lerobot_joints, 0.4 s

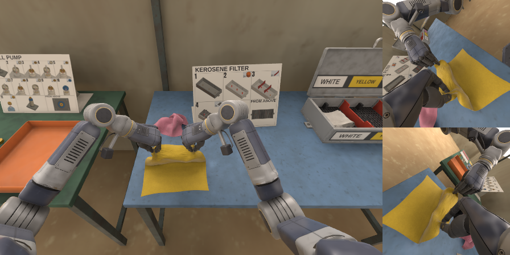R joints 5 42 -26 84 49 -93 -62, 512 -5 99, 21 1 -98, -4 100 0, 0, tips 15 38 125, 17 51 125, 7 45 63, -10 43 56, -22 42 51. L joints 46 54 -64 89 78 -81 -62, 507 142 99, 21 0 -98, -4 100 0, 0, tips 15 -42 125, 16 -57 126, 7 -45 63, -10 -43 56, -22 -42 51. Torso joints 553. Base. Head 0 45. Camera 115 1 617, 70 0 -71, 0 -100 0
{"right_j1.pos": 5.2, "right_j2.pos": 41.6, "right_j3.pos": -26.5, "right_j4.pos": 83.6, "right_j5.pos": 49.4, "right_j6.pos": -93.1, "right_j7.pos": -61.7, "right_grip.pos": 0, "right_thumb_x.pos": 14.6, "right_thumb_y.pos": 37.8, "right_thumb_z.pos": 124.7, "right_index_x.pos": 16.9, "right_index_y.pos": 50.8, "right_index_z.pos": 125.5, "right_middle_x.pos": 6.6, "right_middle_y.pos": 45.2, "right_middle_z.pos": 62.6, "right_ring_x.pos": -10.1, "right_ring_y.pos": 43.0, "right_ring_z.pos": 56.1, "right_little_x.pos": -22.0, "right_little_y.pos": 42.2, "right_little_z.pos": 51.0, "left_j1.pos": 46.3, "left_j2.pos": 54.4, "left_j3.pos": -64.3, "left_j4.pos": 88.9, "left_j5.pos": 78.1, "left_j6.pos": -81.4, "left_j7.pos": -62.1, "left_grip.pos": 0, "left_thumb_x.pos": 14.7, "left_thumb_y.pos": -42.5, "left_thumb_z.pos": 124.5, "left_index_x.pos": 15.9, "left_index_y.pos": -57.0, "left_index_z.pos": 125.5, "left_middle_x.pos": 6.6, "left_middle_y.pos": -45.3, "left_middle_z.pos": 62.7, "left_ring_x.pos": -10.0, "left_ring_y.pos": -43.2, "left_ring_z.pos": 55.8, "left_little_x.pos": -21.8, "left_little_y.pos": -41.7, "left_little_z.pos": 51.2, "t1.pos": 553.1, "forward.pos": 0.0, "left.pos": 0.0, "turn_left.pos": 0.0, "pan.pos": -0.1, "tilt.pos": 45.1}

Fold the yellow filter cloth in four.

{"right_j1.pos": 5.2, "right_j2.pos": 42.0, "right_j3.pos": -26.4, "right_j4.pos": 84.6, "right_j5.pos": 48.9, "right_j6.pos": -93.2, "right_j7.pos": -61.1, "right_grip.pos": 1, "right_thumb_x.pos": 17.8, "right_thumb_y.pos": 65.4, "right_thumb_z.pos": 112.8, "right_index_x.pos": 22.0, "right_index_y.pos": 24.0, "right_index_z.pos": 111.2, "right_middle_x.pos": 6.7, "right_middle_y.pos": 44.4, "right_middle_z.pos": 62.7, "right_ring_x.pos": -10.3, "right_ring_y.pos": 43.2, "right_ring_z.pos": 55.8, "right_little_x.pos": -21.7, "right_little_y.pos": 42.2, "right_little_z.pos": 51.1, "left_j1.pos": 46.0, "left_j2.pos": 55.3, "left_j3.pos": -63.7, "left_j4.pos": 89.2, "left_j5.pos": 78.0, "left_j6.pos": -81.6, "left_j7.pos": -61.6, "left_grip.pos": 0, "left_thumb_x.pos": 17.7, "left_thumb_y.pos": -69.3, "left_thumb_z.pos": 111.9, "left_index_x.pos": 20.0, "left_index_y.pos": -31.7, "left_index_z.pos": 113.8, "left_middle_x.pos": 6.5, "left_middle_y.pos": -45.0, "left_middle_z.pos": 63.2, "left_ring_x.pos": -10.2, "left_ring_y.pos": -43.5, "left_ring_z.pos": 55.7, "left_little_x.pos": -21.4, "left_little_y.pos": -41.7, "left_little_z.pos": 51.2, "t1.pos": 553.1, "forward.pos": 0.0, "left.pos": -0.2, "turn_left.pos": 0.0, "pan.pos": -0.2, "tilt.pos": 45.1}
